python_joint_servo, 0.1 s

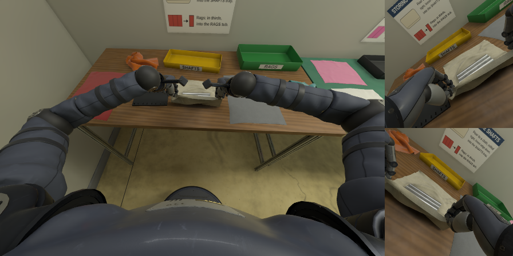R joints 76 40 -85 114 37 -74 78, 564 -91 921, 13 9 -99, 99 5 14, 0, tips 15 53 119, 19 58 125, 3 55 124, -13 51 121, -27 53 110. L joints 62 40 -65 114 36 -79 64, 565 115 921, 10 -9 -99, -99 6 -10, 0, tips 17 -48 120, 25 -57 126, 4 -53 124, -12 -50 122, -28 -52 109. Torso joints 656. Base. Head 3 58. Camera 119 4 1352, 53 3 -85, 5 -100 0
right.servo_j([1.334, 0.697, -1.476, 1.991, 0.648, -1.283, 1.361])
right.gripper.move(0.000)
right.move_thumb(0.015, 0.053, 0.119)
right.move_index(0.019, 0.058, 0.125)
right.move_middle(0.003, 0.055, 0.124)
right.move_ring(-0.013, 0.051, 0.121)
right.move_little(-0.027, 0.053, 0.110)
left.servo_j([1.076, 0.704, -1.139, 1.984, 0.635, -1.374, 1.112])
left.gripper.move(0.000)
left.move_thumb(0.017, -0.048, 0.120)
left.move_index(0.025, -0.057, 0.126)
left.move_middle(0.004, -0.053, 0.124)
left.move_ring(-0.012, -0.050, 0.122)
left.move_little(-0.028, -0.052, 0.109)
torso.move(0.656)
base.move(0.000, 0.000, 0.000)
head.move(0.052, 1.013)

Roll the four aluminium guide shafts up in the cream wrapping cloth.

right.servo_j([1.349, 0.672, -1.487, 1.905, 0.663, -1.233, 1.329])
right.move_thumb(0.019, 0.067, 0.111)
right.move_index(0.020, 0.040, 0.118)
right.move_middle(0.004, 0.048, 0.121)
right.move_ring(-0.013, 0.052, 0.121)
left.servo_j([1.089, 0.676, -1.139, 1.899, 0.643, -1.334, 1.072])
left.move_thumb(0.019, -0.067, 0.110)
left.move_index(0.020, -0.039, 0.118)
left.move_middle(0.005, -0.047, 0.121)
